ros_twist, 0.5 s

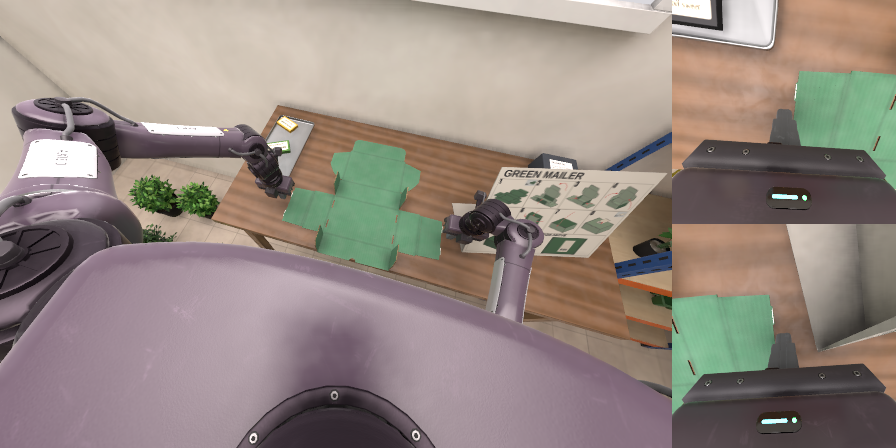R 484 -272 858, 14 1 -99, 2 -100 0, 0. L 472 324 859, 14 0 -99, 2 -100 0, 0. Base. Camera 113 18 1557, 40 12 -91, 28 -96 0

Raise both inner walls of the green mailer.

right_twist: {linear: {x: 0.002, y: 0.012, z: -0.052}, angular: {x: 0.00, y: 0.01, z: 0.00}}
right_gripper: {position: 0.000}
left_twist: {linear: {x: -0.002, y: -0.015, z: -0.053}, angular: {x: 0.00, y: 0.00, z: 0.00}}
left_gripper: {position: 0.000}
cmd_vel: {linear: {x: 0.000, y: 0.000}, angular: {z: 0.000}}
